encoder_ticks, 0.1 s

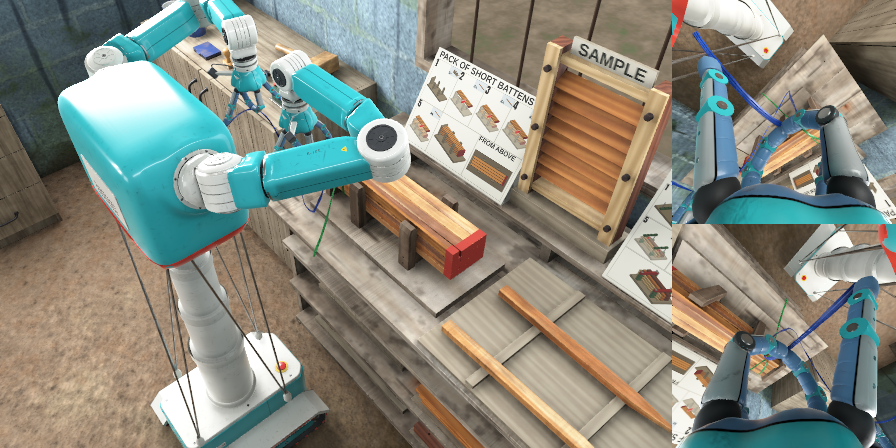R joints 85 58 -55 135 109 -98 7, 294 -173 1210, -1 0 -100, 1 100 0, 0, tips 0 -4 111, 87 0 116, 0 7 111, -79 0 120. L joints 94 34 -61 119 104 -97 15, 302 45 1212, -1 0 -100, 2 100 0, 0, tips 0 6 110, 82 0 119, 0 -5 109, -82 0 119. Torso joints 592. Base. Camera -293 -1128 2093, 40 58 -71, 78 -62 -6
3018,2713,1421,3581,3285,936,2127,0,0,-4,111,87,0,116,0,7,111,-79,0,120,3116,2432,1354,3400,3228,941,2217,0,0,6,110,82,0,119,0,-5,109,-82,0,119,592,0,0,2048

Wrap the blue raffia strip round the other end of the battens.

3014,2711,1417,3569,3279,934,2114,1,0,-1,109,87,0,117,0,2,108,-79,0,120,3112,2435,1352,3393,3222,941,2205,0,0,5,108,86,0,116,0,-3,108,-86,0,116,592,-37,0,2048
